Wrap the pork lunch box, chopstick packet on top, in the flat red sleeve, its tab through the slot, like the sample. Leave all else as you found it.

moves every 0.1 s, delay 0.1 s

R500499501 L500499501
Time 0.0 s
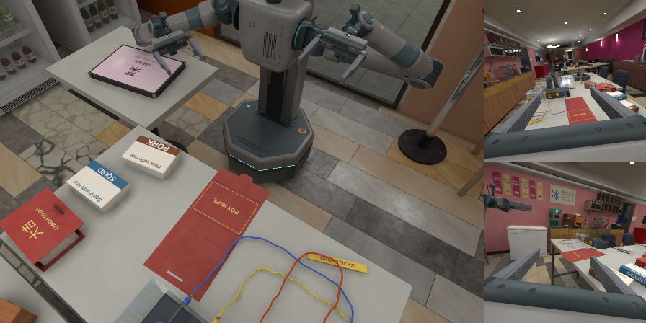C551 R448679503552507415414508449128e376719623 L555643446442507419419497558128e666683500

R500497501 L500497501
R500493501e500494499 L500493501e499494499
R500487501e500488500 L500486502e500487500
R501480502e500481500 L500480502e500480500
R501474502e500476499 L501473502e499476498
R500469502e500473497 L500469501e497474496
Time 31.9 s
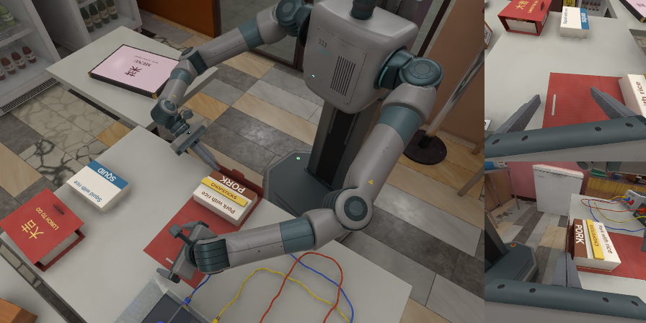C551 R479725418568556453444499417000e451695534 L449725347449578537542484590128e564673351

hold
hold
R500498500500501502500 L502499501
R501495499501501503500 L503499501
R501490499503501506500 L505500501500499500500
R502486499505501508500 L506500501
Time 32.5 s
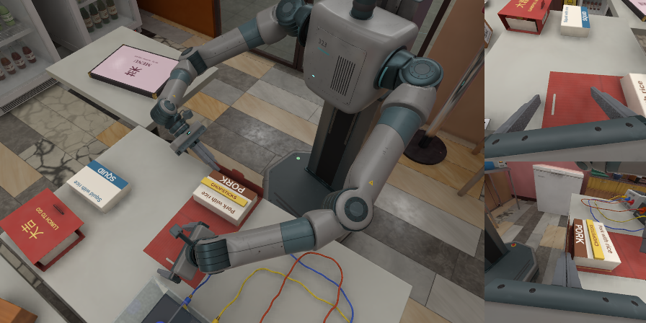C551 R479725418568556453444499417000e450695533 L449726346449578537541484590128e564674351

R502486499505501508500 L507500502
R502489499504501506500 L507500503500499500500
L507499505
L506498506
L505494506
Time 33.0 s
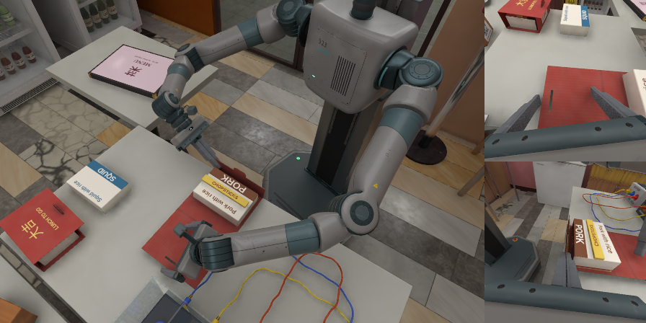C551 R480720418563565456444498417000e448690531 L452726347449578536540485590128e568675349

R500500500499501500500 L505490506501500500500
R500503500498502499500e501502503 L505481506503500499500
R499506500497502497500 L505472508505500497500
R498509499496502496500 L506463511506501496500
R497510499495502496500 L508456513508501495500
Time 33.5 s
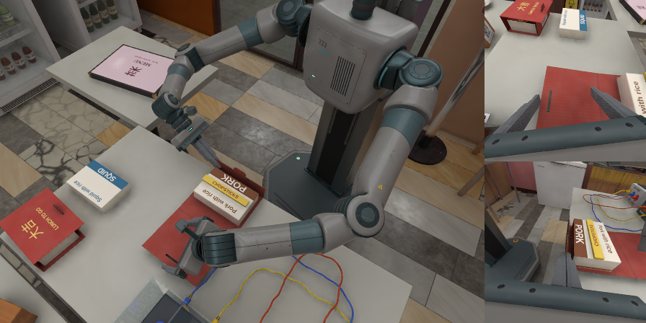C551 R480721418564562456444499417000e448690532 L453721348449578537539483590128e570673347

R497508499496502496500 L511450517508502496500
R498506498497502498500 L514447521509503496500
R499503498498502499500 L518446525508504497500
R499500498 L522446528508504498500
L527449532506505500500
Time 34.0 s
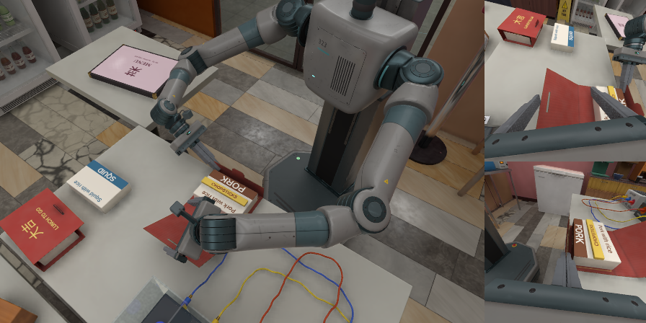C551 R480725419568556453444499417000e450695534 L457701355454576546540472587128e570664345

L530453535505505501500
L532458540503506502500
L535464543502506503500
L537472547501506504500
L539479548501506504500
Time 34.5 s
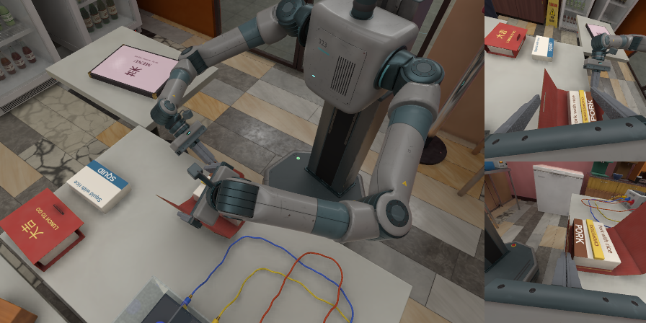C551 R479725419568556453444499417000e450695534 L469681371456573553547468582128e579661339

L541486550501506504500
L542493550500506504500
L545501547500506505500
L547508544500506505500
L548516539499506504500
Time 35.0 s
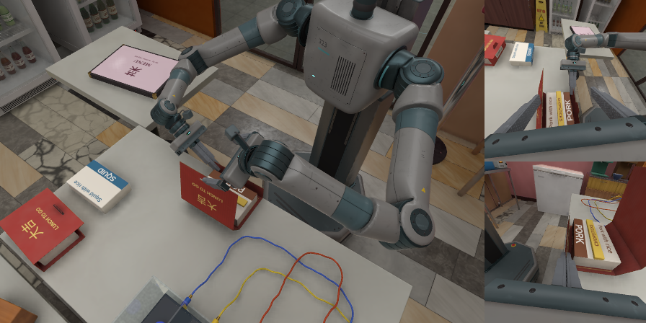C551 R479725419568556453444499417000e450695534 L486676392456570556555472579128e591664335

L548522535499505504500
L546528531498504503500
L542532528498503503500
L536535525497502503500e530517500
L529535522497502503500
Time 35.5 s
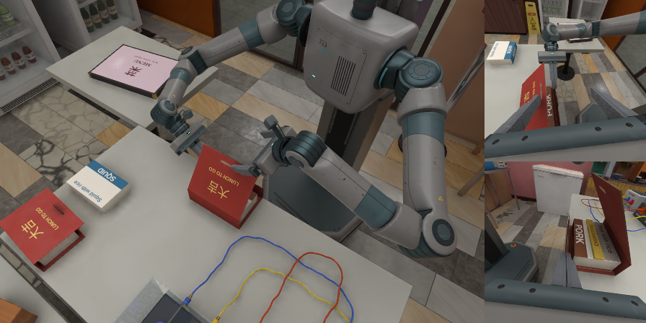C551 R479725418568556453444499417000e450695534 L507687408454569556562479576128e609673334

L522533518496501502500
L517532515496501502500
L511528512497500502500
L508525509497500502500
L505519506
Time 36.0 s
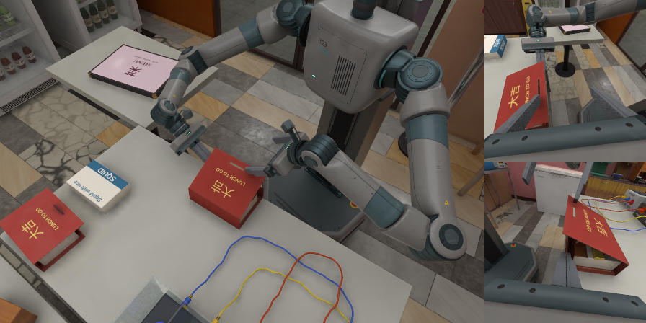C551 R479725418568556453444499417000e450695534 L515700414452570553563485576128e615679335

L504513504498500501500
hold
hold
hold
hold
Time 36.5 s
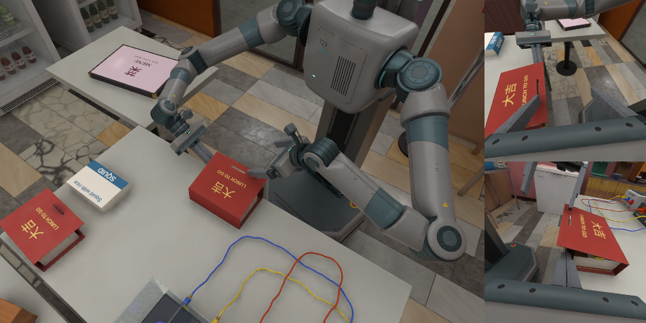C551 R479725418568556453444499417000e450695534 L516706416451571551563488576128e616682336

hold
R500500500498501501500 L500501501
R500500500497501502500 L501503501
L501506501
L501508501
L501507501
L501506501
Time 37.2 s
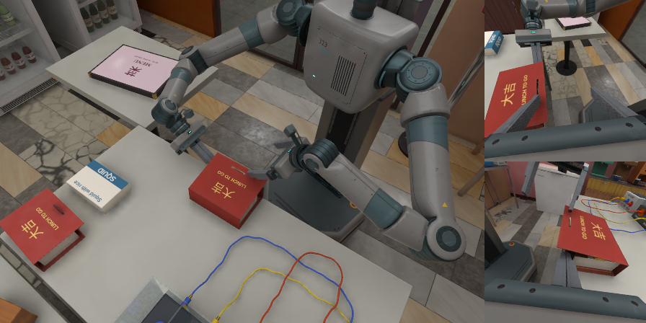C551 R479725419567556451444496417000e450695534 L516708416451571551563488576128e617683336

hold
hold
hold
hold
L501501501
L501503501
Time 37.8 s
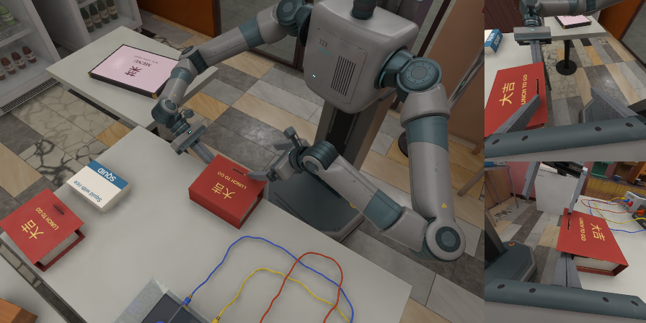C551 R479725419567556451444496417000e450695534 L517709416451571551563488576128e617684336

L501505501
L501507501
L501506501
L501505500
L501503500
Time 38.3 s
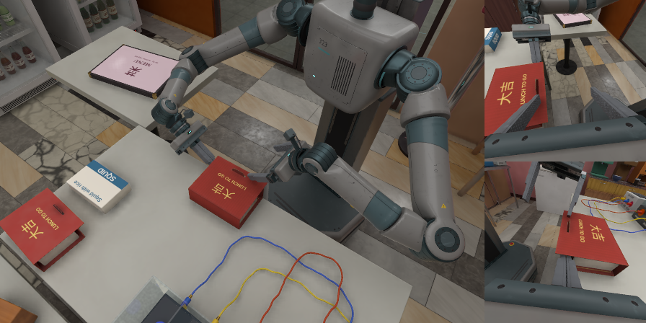C551 R479725419567556451444496417000e450695534 L517712416451571551563488576128e618685337

R500500500500501500510
R500500500500501500509
R501499500
hold
hold
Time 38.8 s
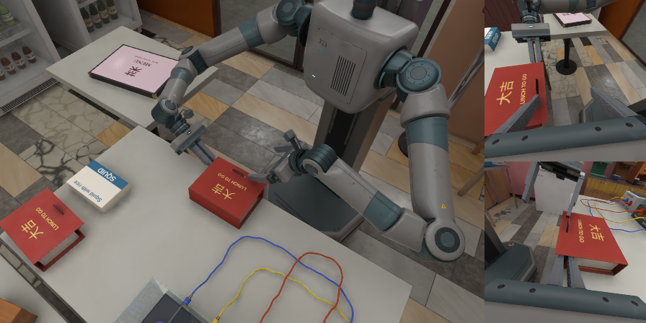C551 R479725418567556451443496418008e450695535 L517712416451571552563488576128e618686337

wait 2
R500499502
R498499503
R496499505
R493498507
R489497509
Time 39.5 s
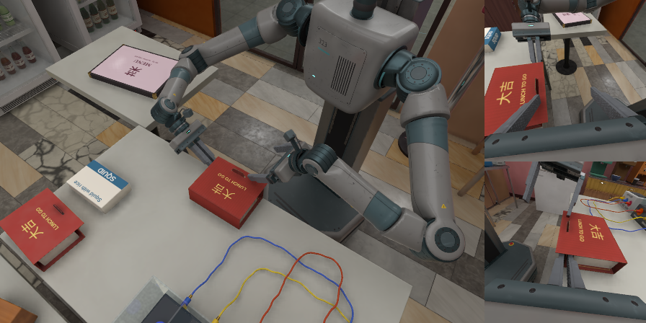C551 R478725419567556451443496418008e450695535 L517712416451571552564488576128e618686337

R485495512
R482492515500501501540
R480485520501504501540 L500499501
R481478524503507502540
R483471527505511503540 L501497501
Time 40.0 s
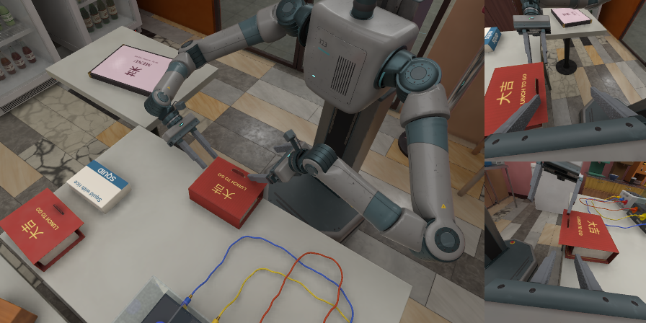C551 R471722426565556449441496419049e450692540 L517712416451571551563488576128e618686337

R485468528506514504533 L502495500
R489471524505513503500 L505489498
R493478518504510502500 L509483494
R497488511 L516474490
R499494505 L521468486
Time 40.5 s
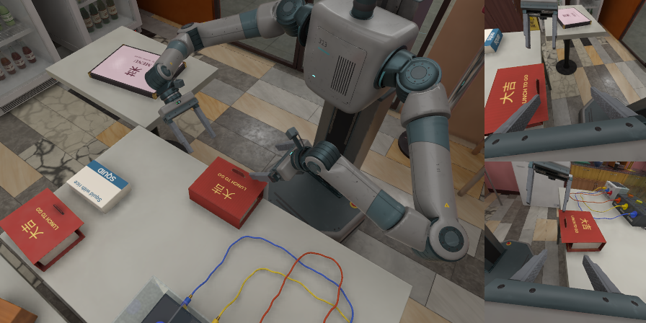C551 R465711436553563443428499431090e448682555 L518708415451571551563488577128e619684336

L525464484
L525464484
L521470488e522476493
L515478492
L508488496
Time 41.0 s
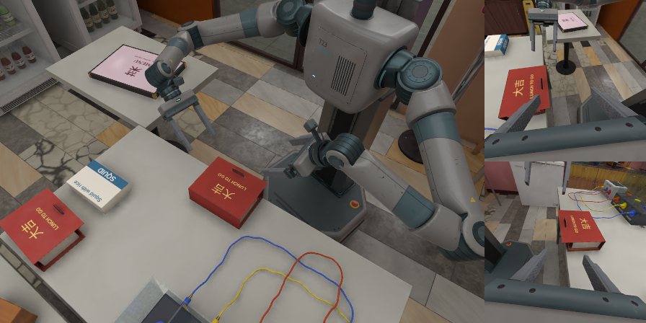C551 R465710436553563443427499431090e448681556 L528695409451571551563488577128e629673333

L503494498
hold
L501499500
hold
hold
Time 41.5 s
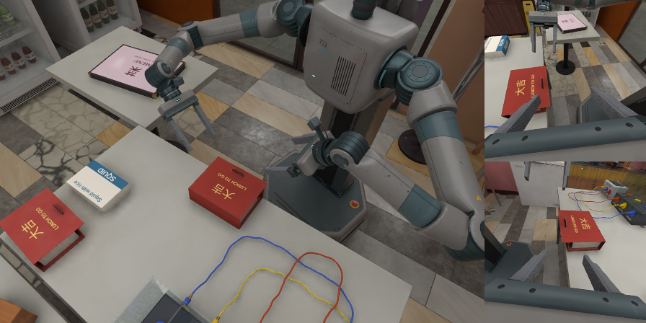C551 R465710436553563443428499431090e448681556 L529692408451571551563488576128e631671332

hold
hold
hold
hold
hold
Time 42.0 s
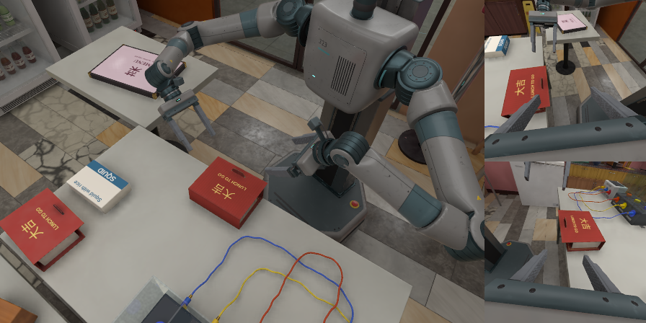C551 R465710436553563443428499431090e448681556 L529693408451571551563488576128e631671332

done
